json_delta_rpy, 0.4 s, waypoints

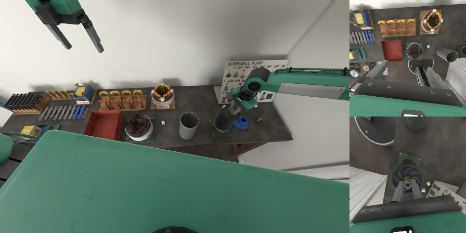R 512 -235 223, 0 0 -100, 77 64 0, 21. L 460 385 524, 0 0 -100, 0 -100 0, 110. Base. Camera 122 13 744, 49 9 -87, 18 -98 0

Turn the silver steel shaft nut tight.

{"right": {"position": {"x": -3.4, "y": 0.0, "z": -0.6}, "rotation": {"roll": -0.3, "pitch": 0.4, "yaw": -33.6}, "grip": 0.30}, "left": {"position": {"x": 0.1, "y": 0.0, "z": 0.5}, "rotation": {"roll": 0.0, "pitch": -0.1, "yaw": 0.0}}, "base": {"forward": -0.3, "left": 0.8, "turn_left": 0.0}}
